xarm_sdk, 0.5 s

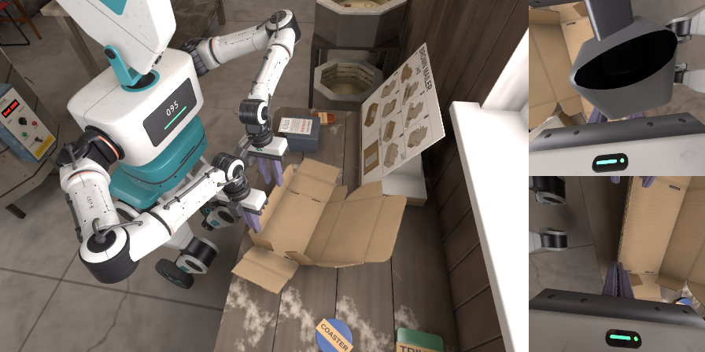R 432 -106 814, 18 0 -98, 98 0 18, 2. L 422 44 856, 17 -1 -99, -98 -4 -17, 30. Base. Camera 716 -472 1634, -33 52 -79, 89 45 -7
right.set_servo_cartesian([432.2, -106.2, 814.1, 169.9, -0.2, 90.3])
right.set_gripper_position(16)
left.set_servo_cartesian([422.1, 43.6, 855.8, -170.1, -0.9, -88.1])
left.set_gripper_position(202)
base.move(0.0, 0.0, 0.0)

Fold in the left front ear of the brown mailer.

right.set_servo_cartesian([432.4, -106.1, 812.9, 170.0, -0.2, 90.2])
right.set_gripper_position(0)
left.set_servo_cartesian([406.1, 117.7, 867.7, -183.4, -13.4, -55.3])
left.set_gripper_position(23)
base.move(-0.1, 0.0, 0.0)
